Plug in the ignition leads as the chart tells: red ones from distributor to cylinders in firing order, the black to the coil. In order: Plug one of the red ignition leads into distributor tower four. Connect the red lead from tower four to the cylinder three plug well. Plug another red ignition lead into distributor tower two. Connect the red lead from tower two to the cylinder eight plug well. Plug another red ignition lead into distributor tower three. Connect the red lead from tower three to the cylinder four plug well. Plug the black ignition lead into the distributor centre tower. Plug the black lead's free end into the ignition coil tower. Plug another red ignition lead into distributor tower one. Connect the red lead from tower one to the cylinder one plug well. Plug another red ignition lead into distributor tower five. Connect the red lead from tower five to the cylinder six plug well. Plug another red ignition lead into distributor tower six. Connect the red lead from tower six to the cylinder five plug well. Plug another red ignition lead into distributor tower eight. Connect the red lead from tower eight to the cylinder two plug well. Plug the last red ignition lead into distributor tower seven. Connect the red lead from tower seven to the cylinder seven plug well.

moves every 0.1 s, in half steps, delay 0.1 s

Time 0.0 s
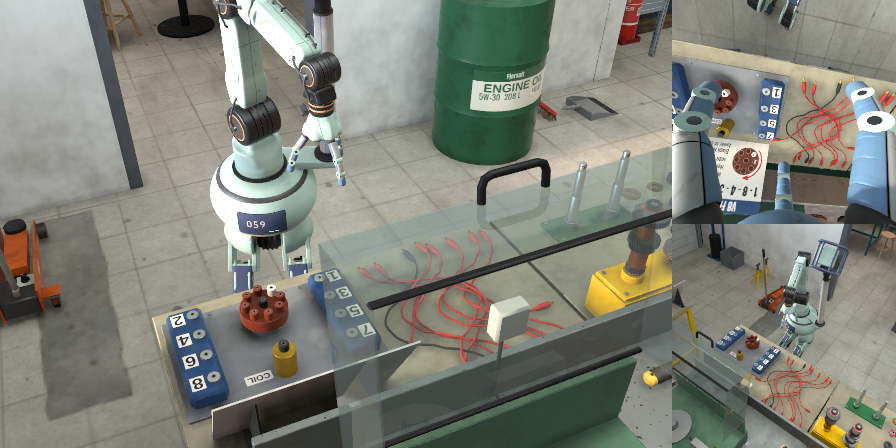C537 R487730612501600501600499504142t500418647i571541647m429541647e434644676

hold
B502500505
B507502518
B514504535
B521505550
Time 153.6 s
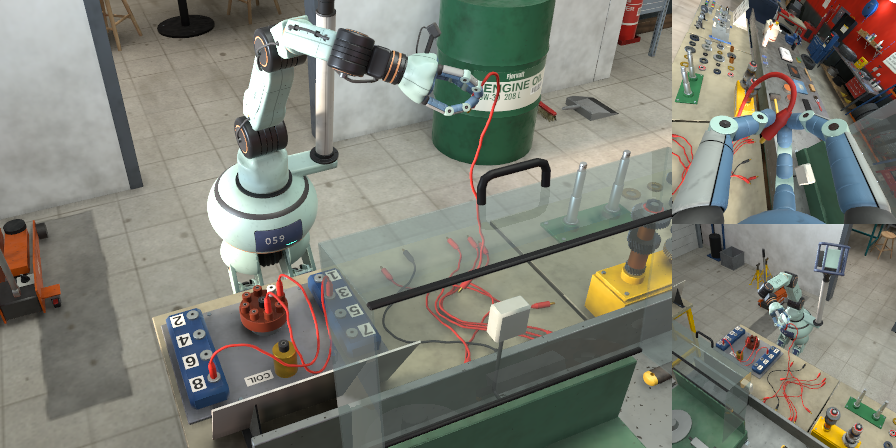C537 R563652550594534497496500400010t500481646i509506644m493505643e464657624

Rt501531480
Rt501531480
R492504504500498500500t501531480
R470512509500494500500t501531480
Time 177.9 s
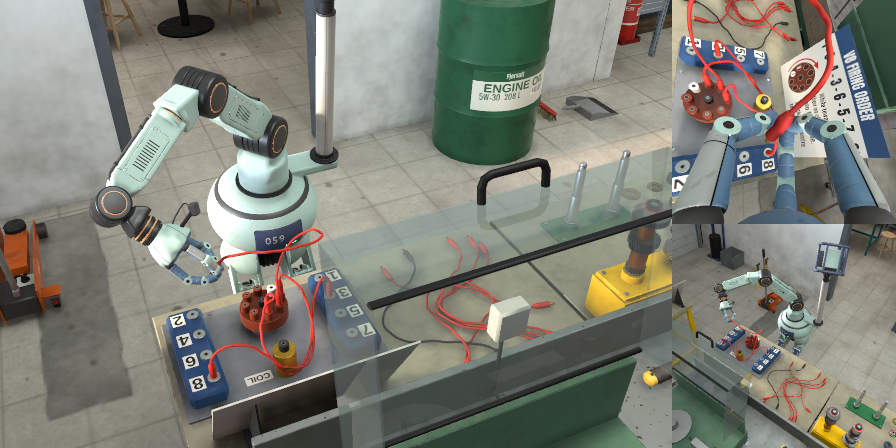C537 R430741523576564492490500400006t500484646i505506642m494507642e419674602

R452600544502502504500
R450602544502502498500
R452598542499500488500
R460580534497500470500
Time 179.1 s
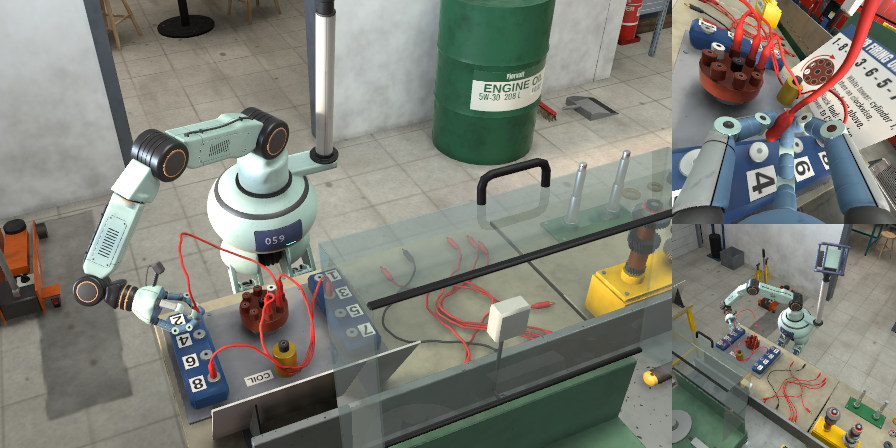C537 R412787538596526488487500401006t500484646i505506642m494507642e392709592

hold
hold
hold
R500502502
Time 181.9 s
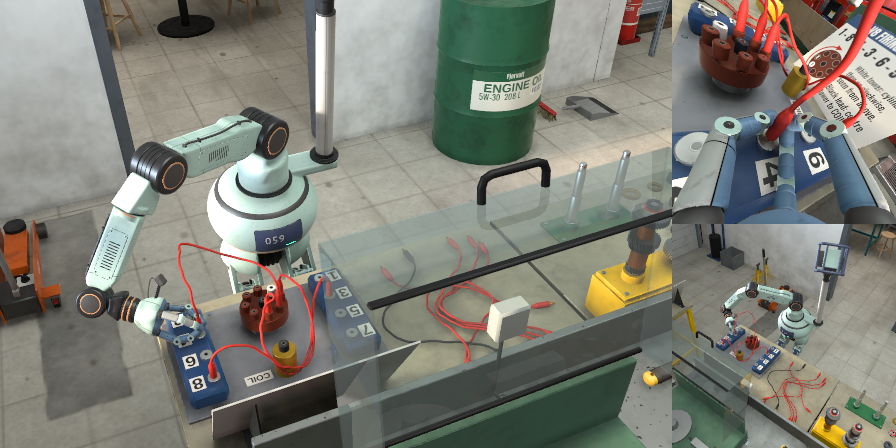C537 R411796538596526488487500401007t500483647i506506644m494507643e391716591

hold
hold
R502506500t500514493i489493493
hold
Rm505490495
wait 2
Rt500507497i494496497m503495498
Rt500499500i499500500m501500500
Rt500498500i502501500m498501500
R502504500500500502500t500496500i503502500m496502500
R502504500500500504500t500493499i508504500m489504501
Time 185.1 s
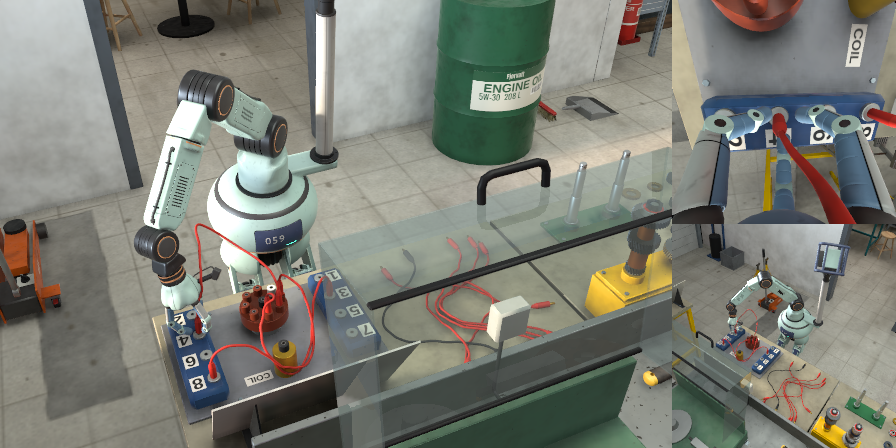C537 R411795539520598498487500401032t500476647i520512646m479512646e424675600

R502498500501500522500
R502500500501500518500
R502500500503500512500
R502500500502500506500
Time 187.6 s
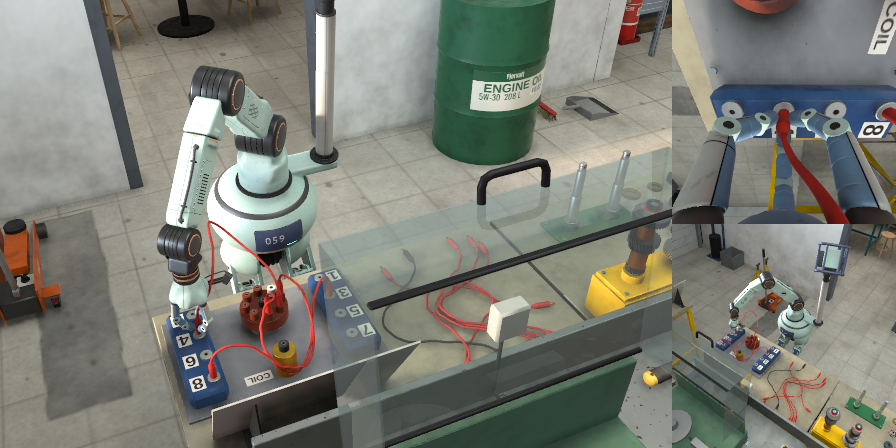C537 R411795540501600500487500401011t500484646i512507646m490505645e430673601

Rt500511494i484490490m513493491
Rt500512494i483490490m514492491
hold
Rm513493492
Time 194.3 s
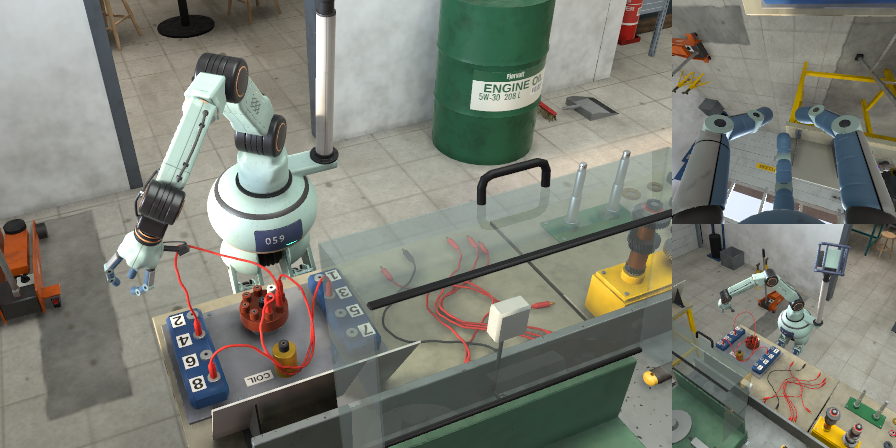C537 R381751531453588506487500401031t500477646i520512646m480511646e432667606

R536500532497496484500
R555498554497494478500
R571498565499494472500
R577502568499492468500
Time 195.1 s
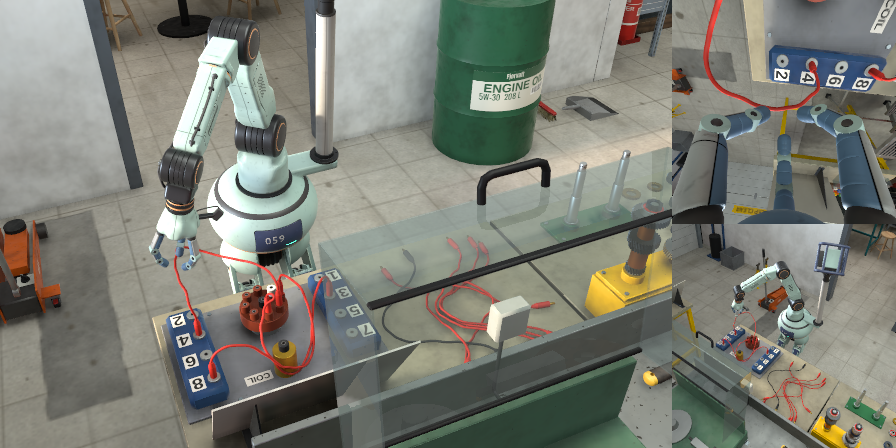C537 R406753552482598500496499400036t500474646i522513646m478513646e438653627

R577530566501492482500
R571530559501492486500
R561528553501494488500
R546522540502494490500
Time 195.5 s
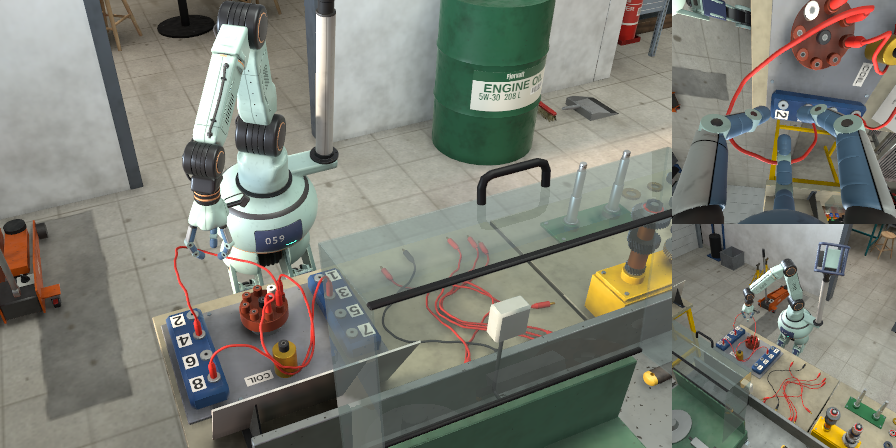C537 R423759567495600499502499400036t500474646i522513646m478513646e443649637

R533516528
R519508515502498496500
hold
hold
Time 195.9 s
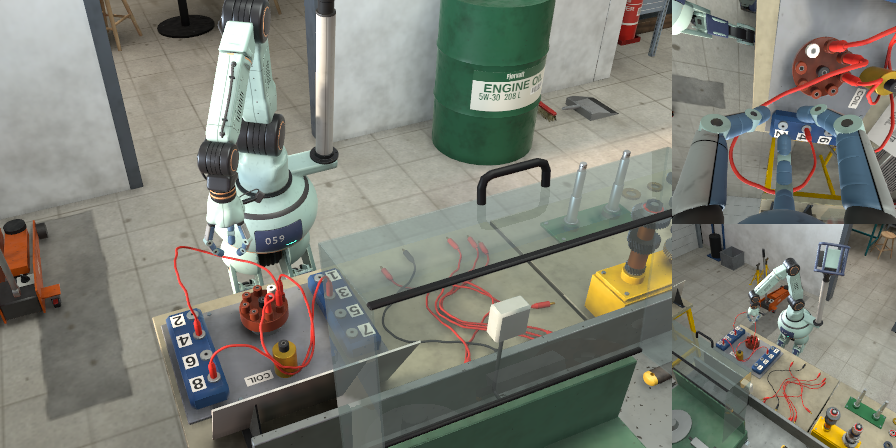C537 R431763573500600500505500400036t500474646i522513646m478513646e444648641

hold
hold
hold
hold
R484504507500504500500
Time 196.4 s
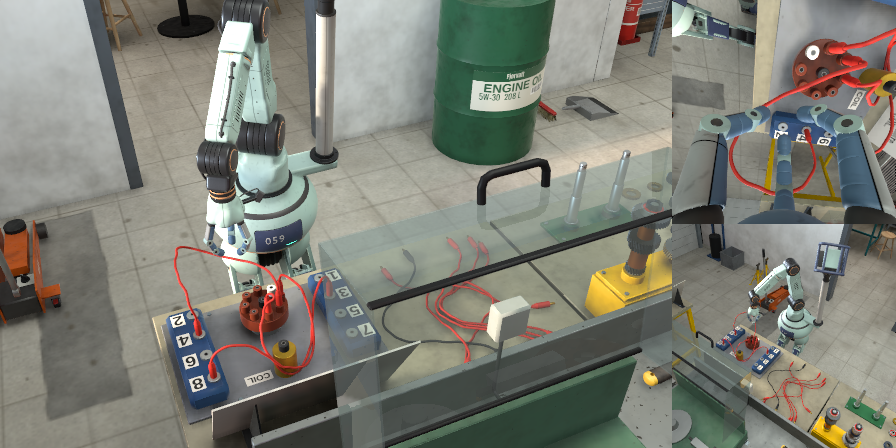C537 R431763573500600500505500400036t500474646i522513646m478513646e444648641

R469506517500506500500
R455508524500508500500
R449512528500510500500
R451524526500508500500
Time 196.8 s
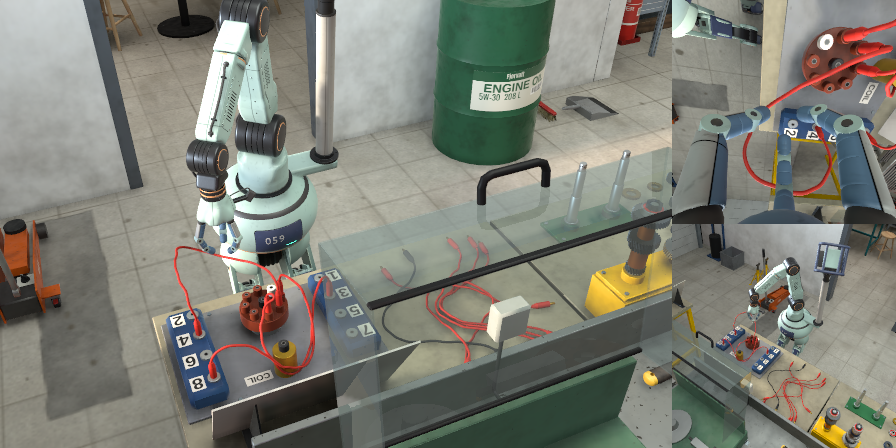C537 R423764577501600500499500400036t500474646i522513646m478513646e443647642

R457536522500506502500
R475542513500504502500
R492542506
R500536500
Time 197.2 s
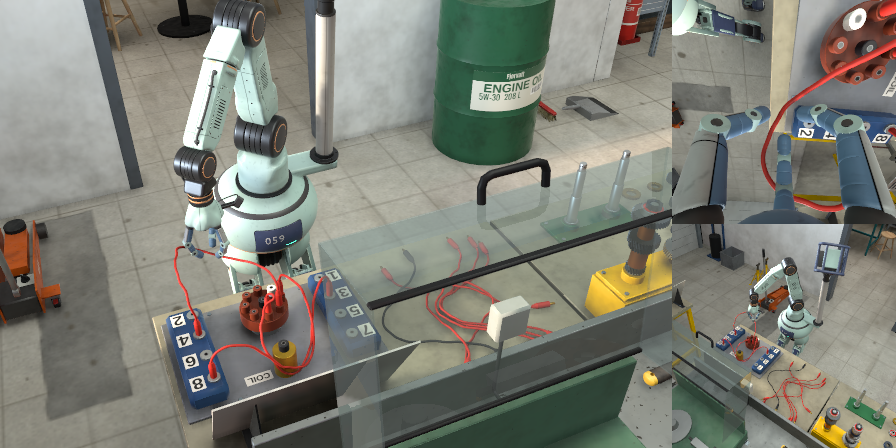C537 R415772581500600500495500400036t500474646i522513646m478513646e440648639

R500526500
hold
R500504500
hold
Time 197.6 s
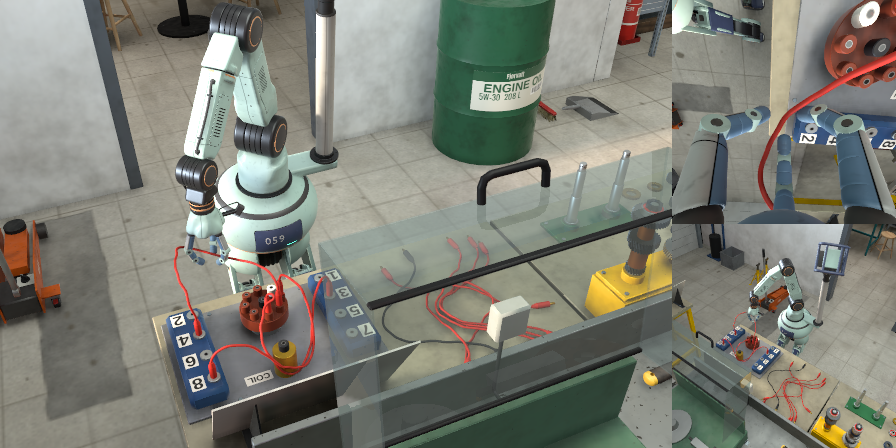C537 R415777581500600500495500400036t500474646i522513646m478513646e439650635

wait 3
Rt500504500i496498500m503498500
hold
Rt500504500m503498500
Rt500504500i496498500m504498500
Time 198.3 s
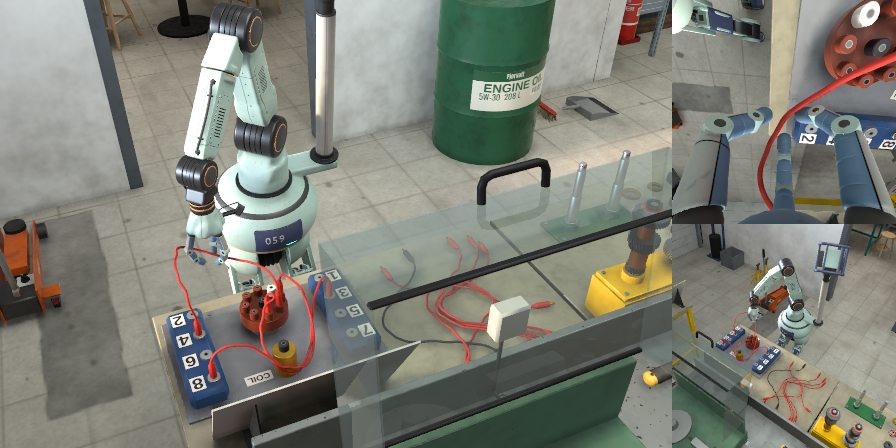C537 R415777581500600500495500400030t500477646i519511646m480512646e439650635

Rt500504500i496498500m503498500
Rt500504500i496498500m504498500
Rt500504500i496498500m504498500
Rt500504500i496498500m504498500
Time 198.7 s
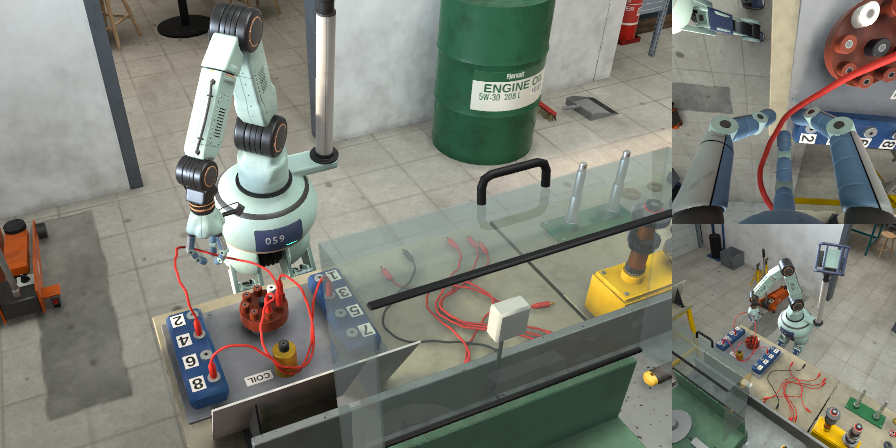C537 R415777581500600500495500400021t500481646i515509646m484510646e439650635

Rt500504500i496498500m504497500
Rt500504500i496497500m504497500
Rt500504500i496497500m504497500
Rt500504500i496497500m504498500
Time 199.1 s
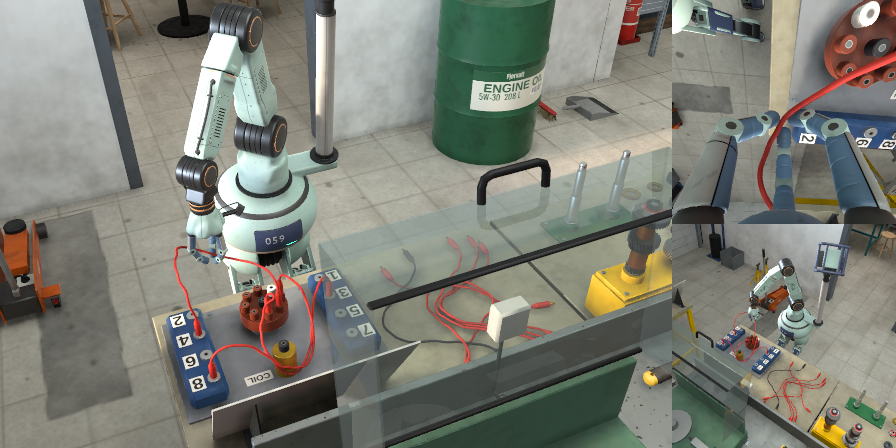C537 R415777581500600500495500400011t500486646i511507647m488507646e439650635

Rt500504500i496498500m504498500
Rt500504500i495498500m504498500
Rt500504500i495497500m504497500
Rt500505500i495497499m504497500
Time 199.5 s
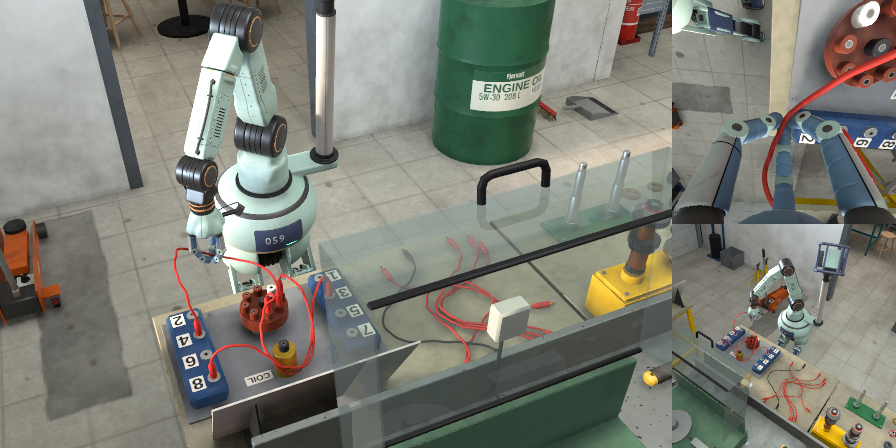C537 R415777581500600500495500400002t500491647i508505647m492505647e439650635

Rt500505500i494496499m505497500
Rt500506499i493495498m506497499
Rt500502499i496497498m506496499
Rt500512494i483489489m515491491
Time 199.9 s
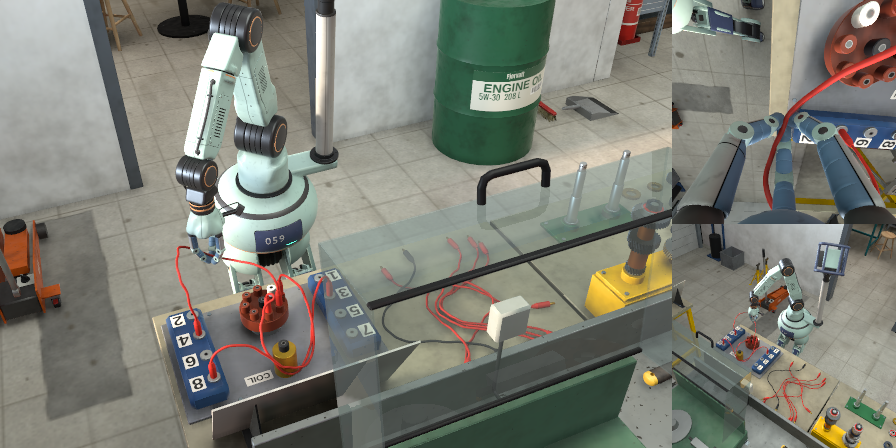C537 R415777581500600500495500400000t500493648i507505650m495503648e439650635

Rt500522487i471482477m526485479
Rt500529480i464478466m533481468
hold
Rm532480468
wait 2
R504482492
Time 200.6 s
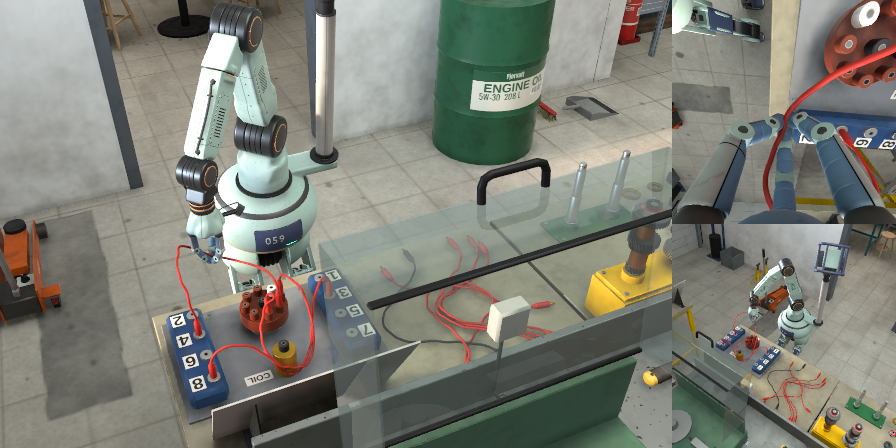C537 R415777581500600500495500400000t500494647i506504649m496503648e439650635

R509460480
R514440467
R520426457
R524426447
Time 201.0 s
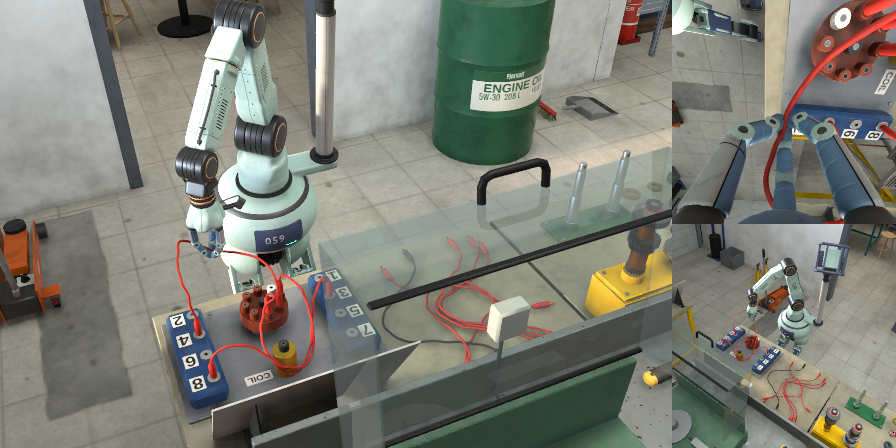C537 R418766576500600500495500400000t500494647i506503648m496503648e441649638

R527432441
R533444432500500498500
R537458424
R540474418500500496500
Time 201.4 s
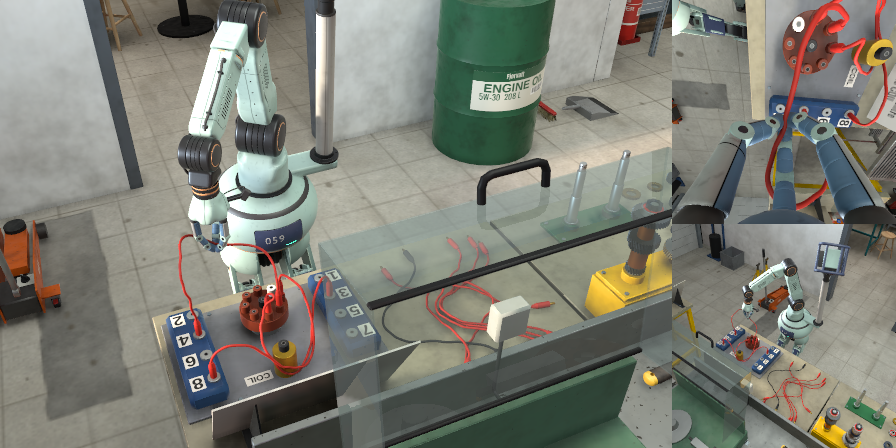C537 R425752562500600500496500400000t500494647i506503648m496503648e442649637

R542486416
R540502414498500496500
R538516416
R534532418498502498500
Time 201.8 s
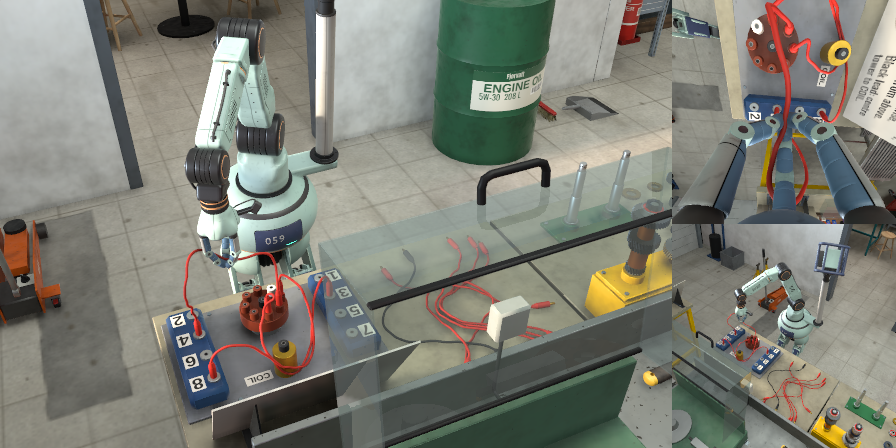C537 R434750544503600500496501400000t500494647i506503648m496503648e442654625

R531548424
R523566435498504498500
R516578447
R510586463498504500500
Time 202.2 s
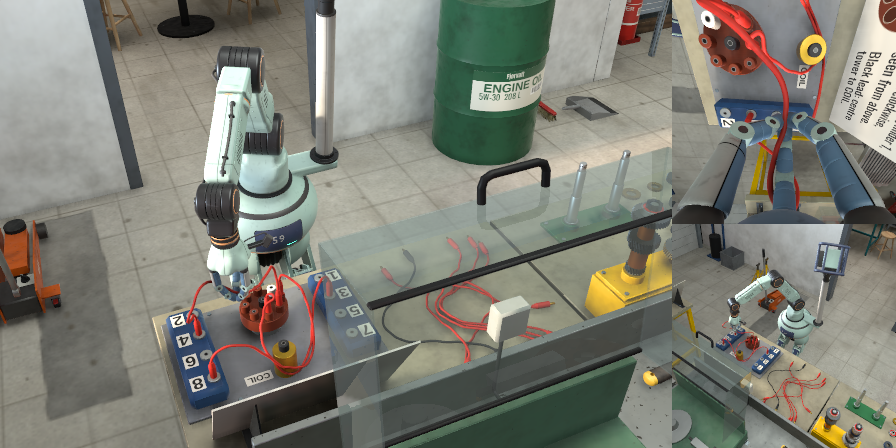C537 R440762528503600500494501400000t500494647i506503648m496503648e443664609

R507590478
R502594492498502502500
R496594504498502504500
R495588512
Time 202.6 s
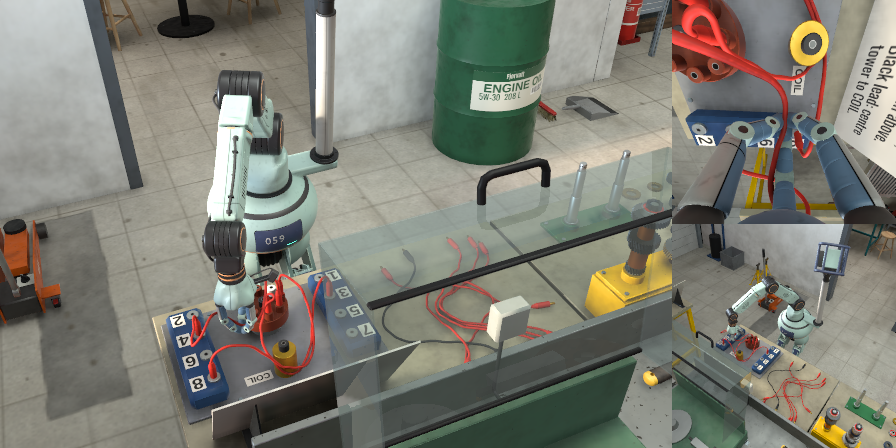C537 R441782524502600500492500400000t500494647i506503648m496503648e443674598

R495576514500502502500
R496560510
R498542508
R498522504
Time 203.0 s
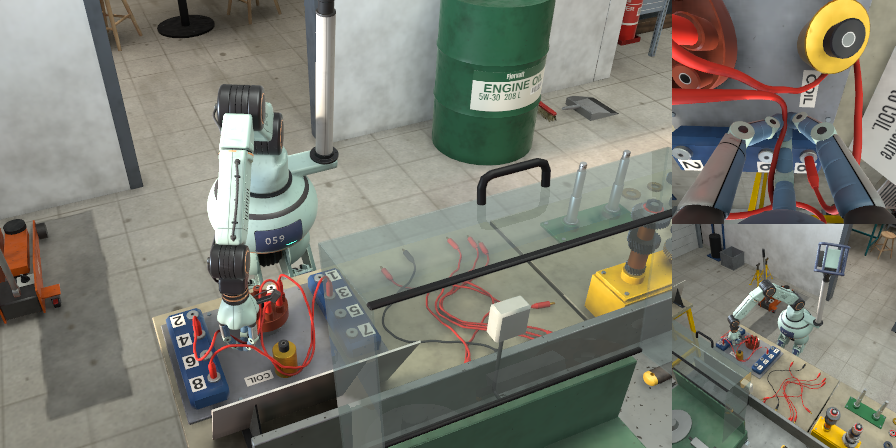C537 R440798526501600500490500400000t500494647i506503648m496503648e443680593

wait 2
R500500500
hold
R500500500500500502500
hold
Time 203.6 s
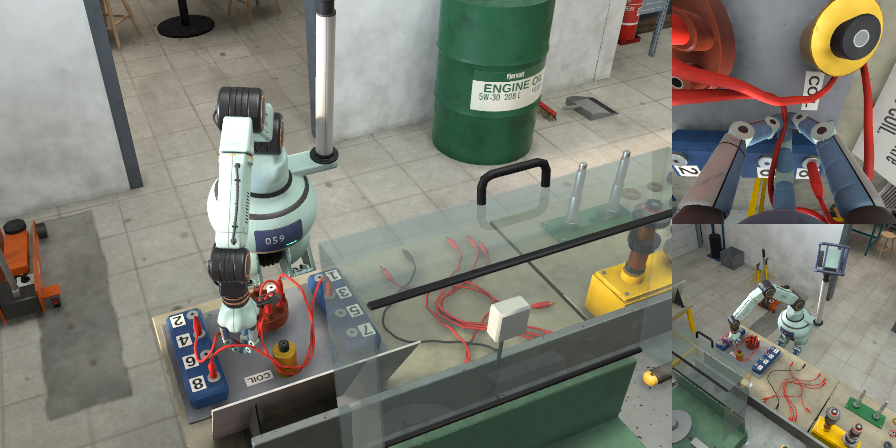C537 R440799526501600500490500400000t500494647i506503648m496503648e443681592

hold
Rt500526481i465480468m531481469
Rt500514489i477487480m520487481
Rt500490498i503502495m495502496
Rt500478500i522513498m476513499
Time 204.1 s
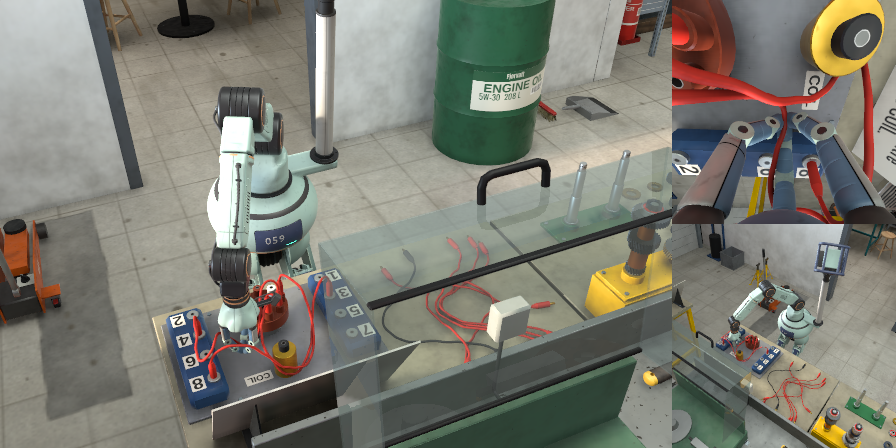C537 R440799526500600500490500400000t500494646i506503648m496503647e443681593

Rt500471501i526516500m473516500
Rt500476502i522513502m477513502
Rt500484500i511506501m489506501
Rt500491499i503502500
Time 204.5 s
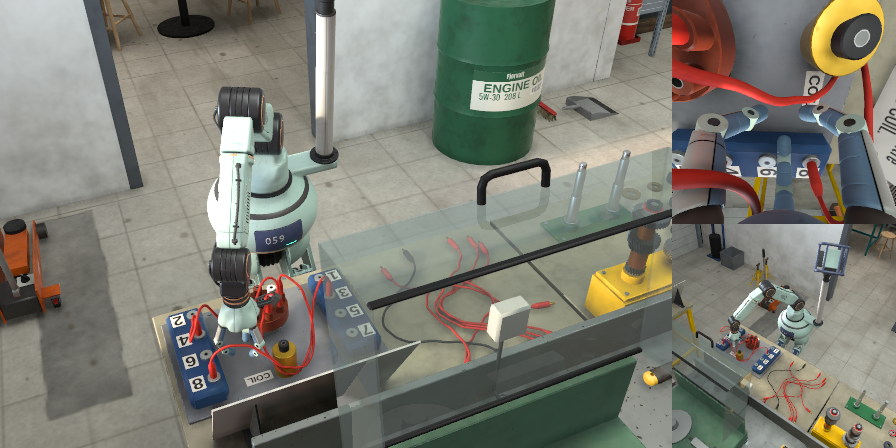C537 R440799526500600500490500400048t500467647i527516647m473516646e443681592

hold
Ri498499499m502499499
Rt500510498i488493496m512493496
Rt500521495i477487490m523487490
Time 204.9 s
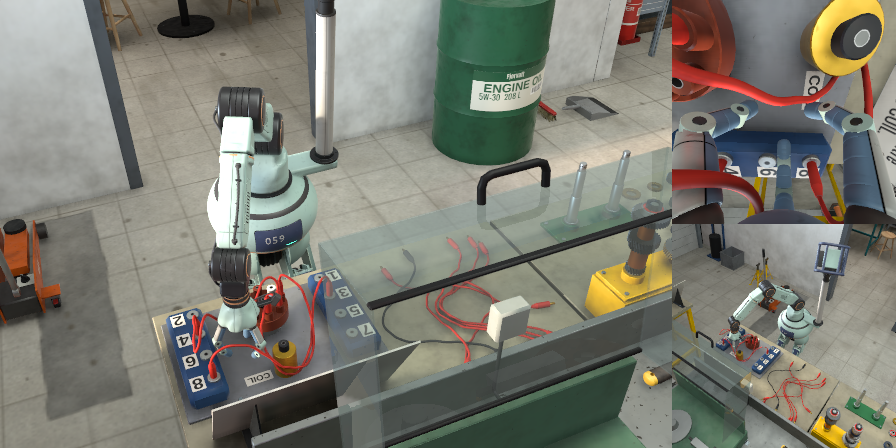C537 R440799526500600500490500400058t500459646i530517646m470517647e443681592

R500498500t500529491i469482483m531482483
Rt500520494i479488489m521488489
Rt500507500i494497500m506497500
Rt500497505i502504506m498503506
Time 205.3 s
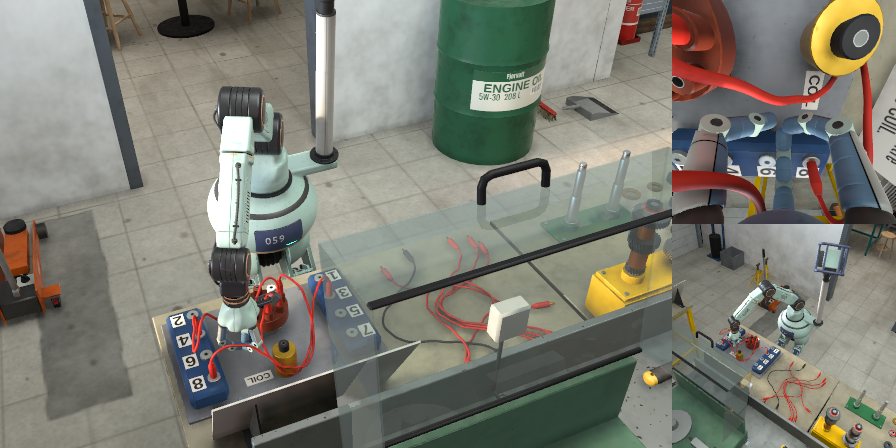C537 R440799526500600500490500400002t500485638i506501635m494502635e443680593

Rt500494505i504505506m496505506
Rt500497503i503503504m497503504
Rt500501502i500500503m500500503
R500498500t500508498i492495498m508495498
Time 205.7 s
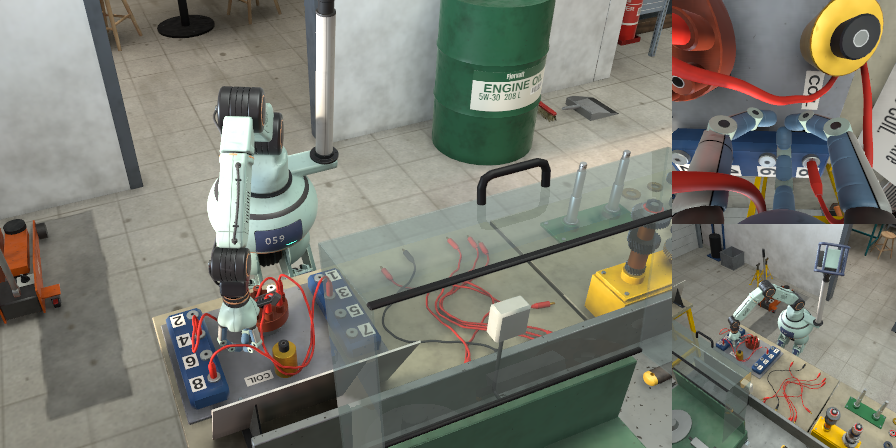C537 R440799526500600500490500400010t500482644i509505642m491505642e443680593

R500496500t500513495i485492493m515491493
R500482500t500508497i491495496m509495496
R500462500t500501501i496499499m504499499
R500440500t500498501i499501500m501501500
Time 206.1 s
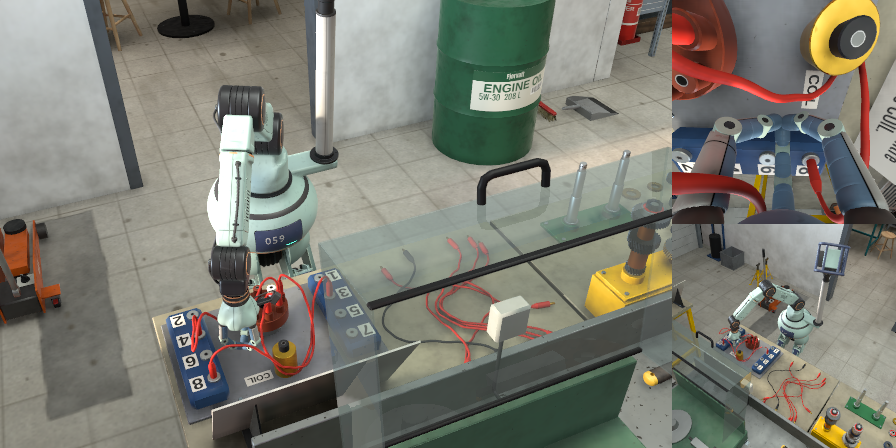C537 R440797526500600500490500400000t500490642i506501642m494501642e443679593

R500424500t500498502i500502501m500502501
R500416500t500498501i501502501m499502501
R500416500t500497502i501502502m499502502
R500414500m499502501
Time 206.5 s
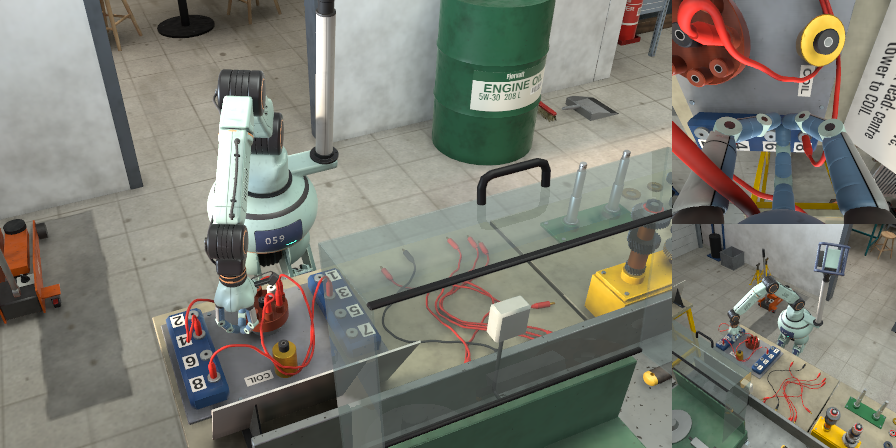C537 R440782526500600500491500400003t500487644i507503644m493503644e443672600

R500416500i501502501m499502501
R500422498i501501501
R498432500
R498450500m499500501
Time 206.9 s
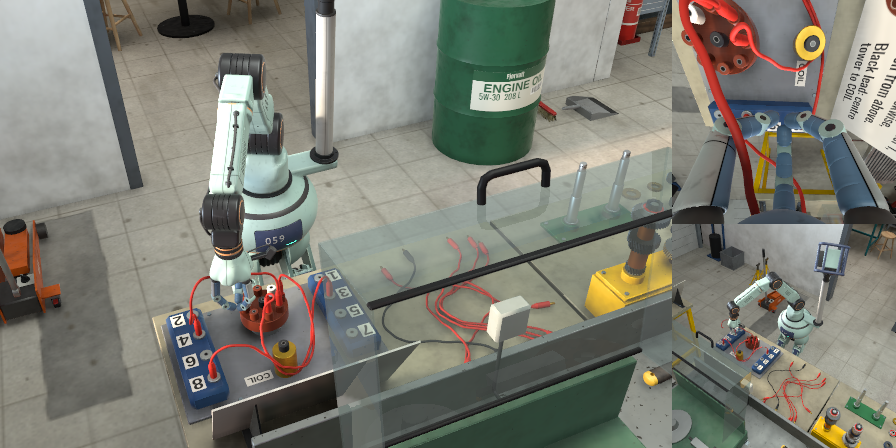C537 R440763526500600500491500400007t500485646i508505645m492505645e443666606

R500464498
R500480498
Ri501500500
R500498500
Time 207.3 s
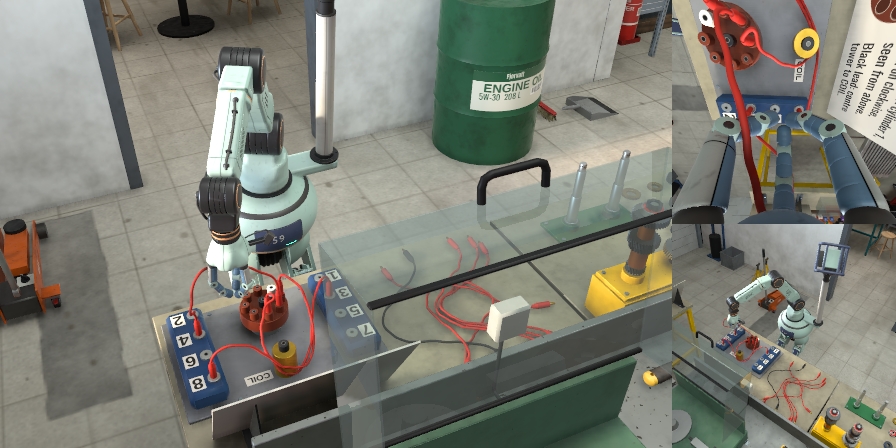C537 R440755526500600500491500400008t500484646i509505646m491505646e443664609

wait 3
Rt500497501i503502501m497502501
Rt500487502i513508502m487508502
Rt500477501i523514501m476514501
Rt500477500i525514500m475514500
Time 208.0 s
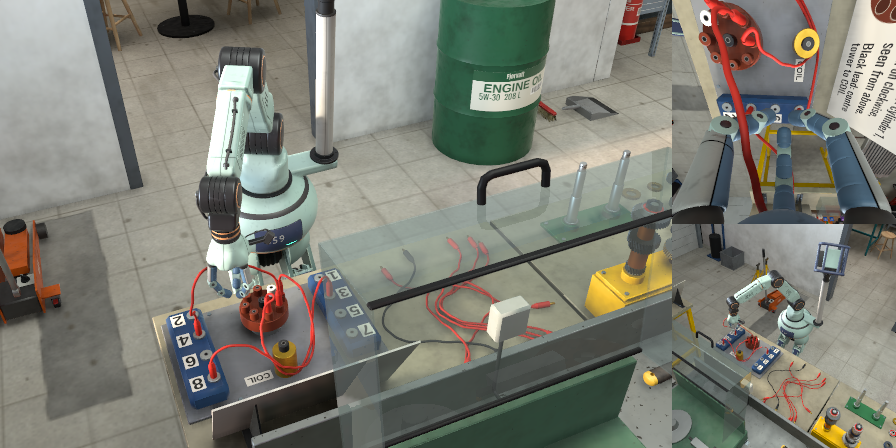C537 R440755526500600500491500400023t500477647i516509647m485509647e443664609

Rt500481498
Rt500487498
hold
Ri501501500
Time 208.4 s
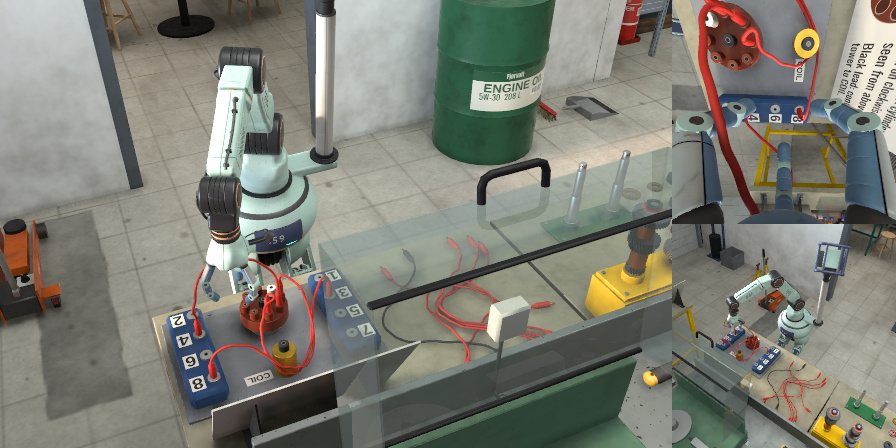C537 R440755526500600500491500400071t500453646i537521647m464521647e443664609

Rt500498500i497499499m503498499
Rt500508500i489494498m511494497
Rt500516498i481489494m520489494
Rt500521497i477487492m523487492
Ri486492496m514492496
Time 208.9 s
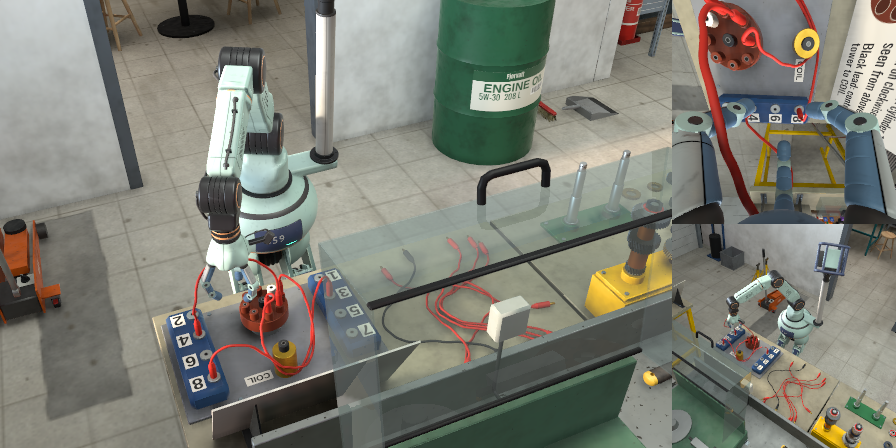C537 R440755526500600500491500400055t500458645i528516645m472516644e443664609

Rt500507500i495497500m505497500
R502490500i501501503m499501503
R504478498t500500502i503502504m497502504
R506460496t500499502i503502503m497502503
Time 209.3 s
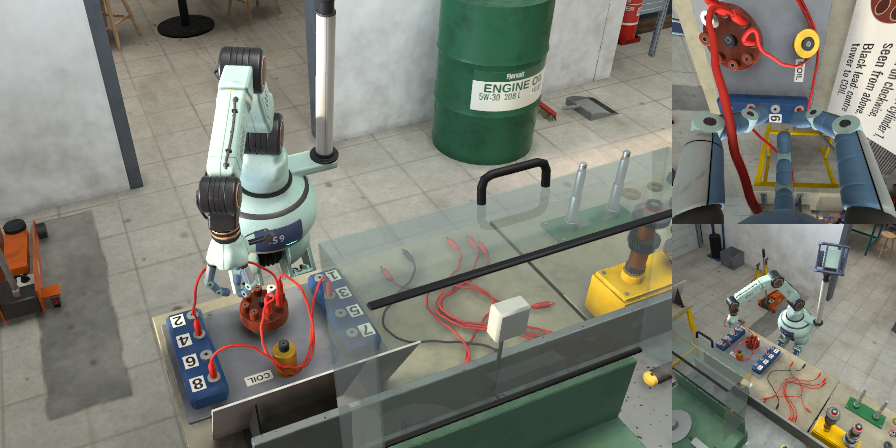C537 R440754527500600500491500400026t500472644i516509642m485509642e443664609

R506444496m497501502
R508434494i502501502
R510434494m499500501
R510436494m499501501
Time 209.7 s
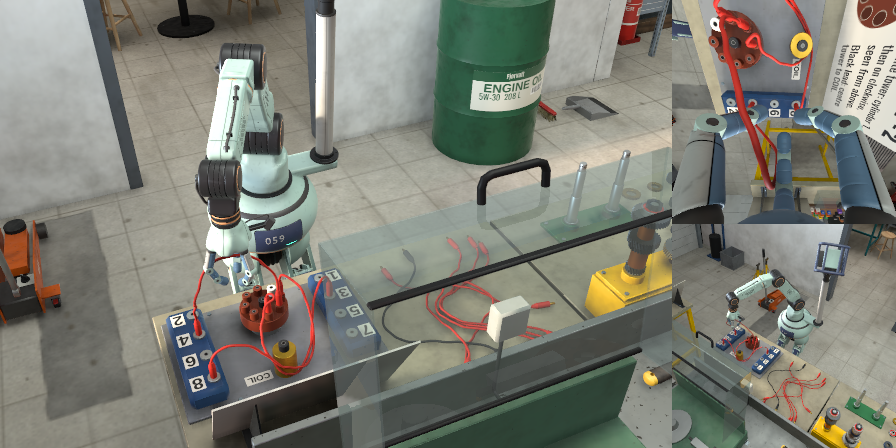C537 R441743525500600500491500400032t500470646i519511645m482511645e444663611

R508442494
R506452496
R504466498
R504478498i501500500
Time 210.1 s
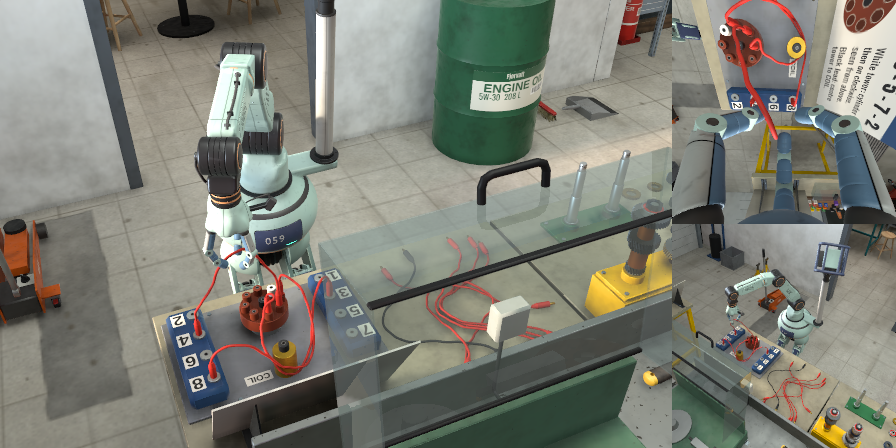C537 R443730524500600500491500400034t500470646i520512646m481511646e444662611

Rt500491501i513508501m486508501
Rt500486501i517510501m482510501
hold
hold
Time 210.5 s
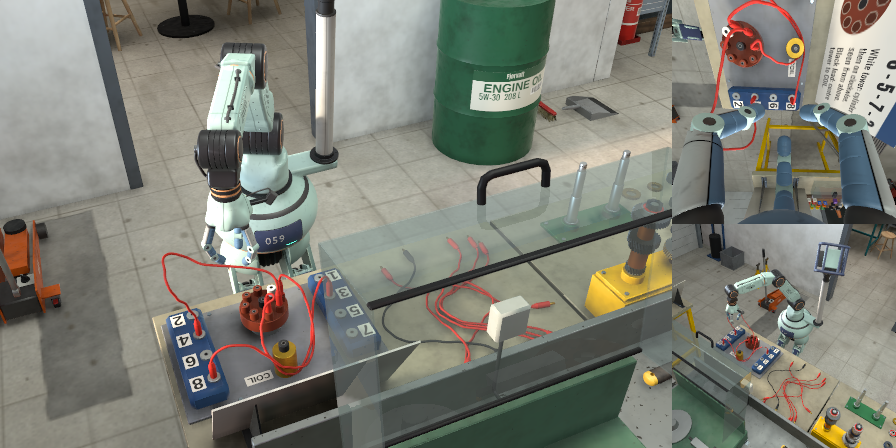C537 R443727524500600500491500400052t500464647i529517647m472517647e444663611

Rm496502500
hold
hold
hold
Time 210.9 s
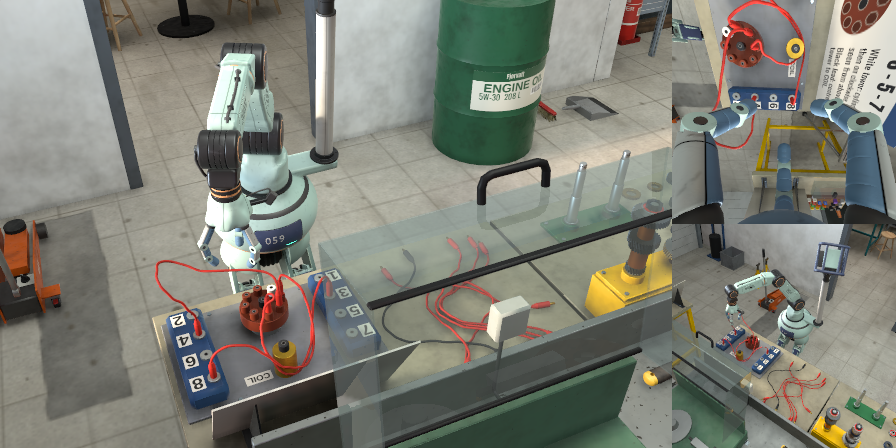C537 R443727524500600500491500400069t500457647i537521647m463521647e444663611

hold
hold
hold
hold
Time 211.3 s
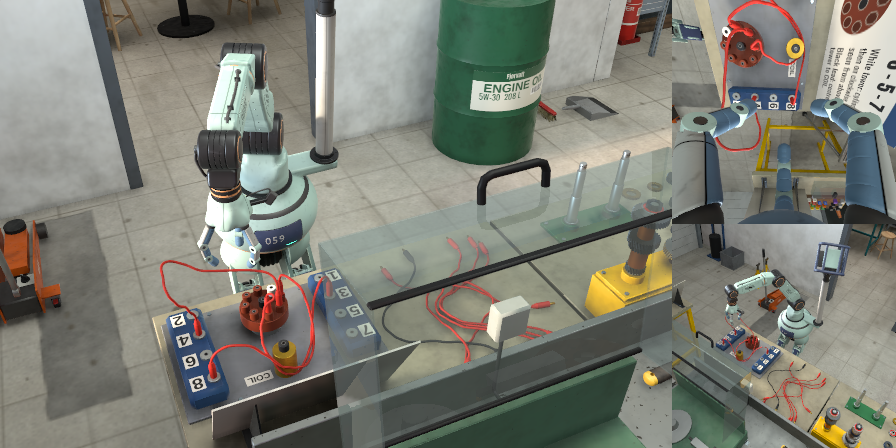C537 R443727524500600500491500400070t500457647i537521647m463521647e444663611

hold
hold
hold
hold
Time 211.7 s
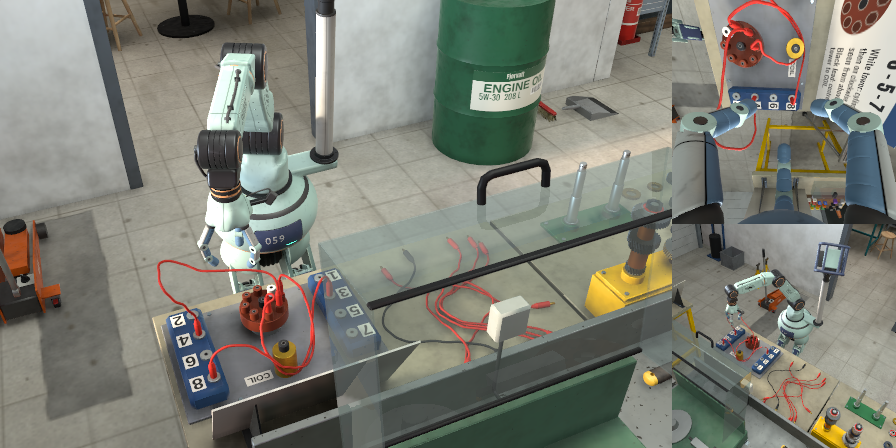C537 R443727524500600500491500400070t500457647i537521647m463521647e444663611

hold
hold
hold
hold
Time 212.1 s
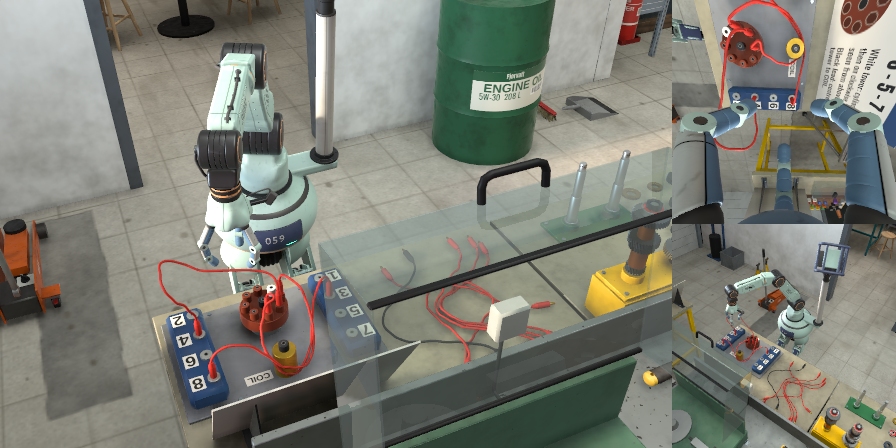C537 R443727524500600500491500400070t500457647i537521647m463521647e444663611

R517508517500506500500t500505500i495497500m504497500
R538518538500512500500t500512500i489494500m510494500
R561526561498516500500t500513500i489494500m510494500
R576534577498520500500t500512500i490494500m510494500
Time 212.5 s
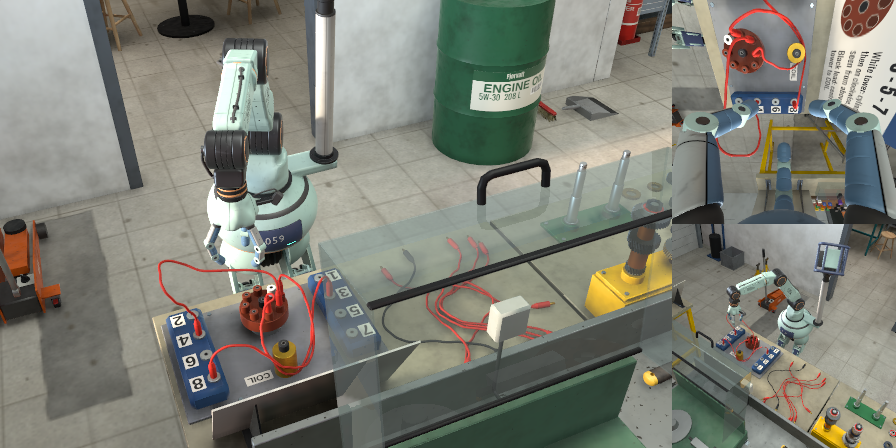C537 R447729528500600500486500401061t500461647i533519647m466519647e446660614

R582538582500522500500t500508498i490494497m509495497
R582540582500522498500t500503500i497498500m504498500
R582538582500522498500t500508497i490494496m509495497
R582538582502524498500t500499501i502501501m500500501
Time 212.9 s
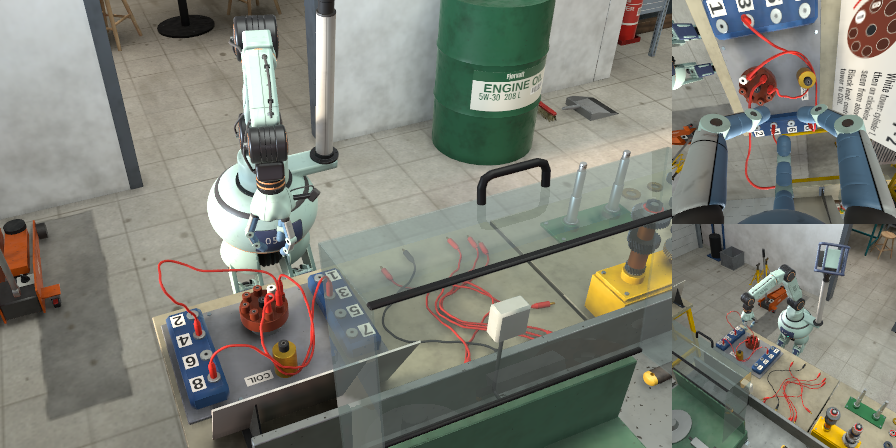C537 R465738546500600499471499404036t500474646i521513646m477513645e451653629

R582538582502524498500m499501501
R582538582500522498500
R582538582500522498500
R582540584502522498500
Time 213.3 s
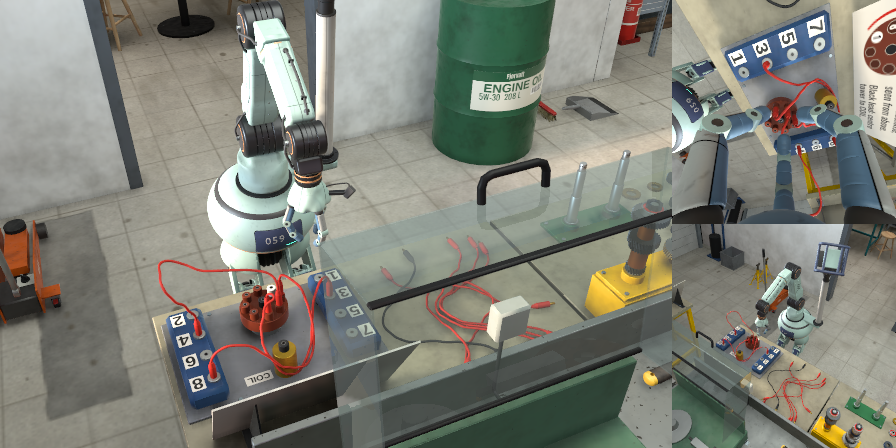C537 R483746564500600499454499411036t500473647i522513646m478513646e453649638

R582542582502522498500
R582544580500524498500
R582550580500524498500
R578554578502522498500
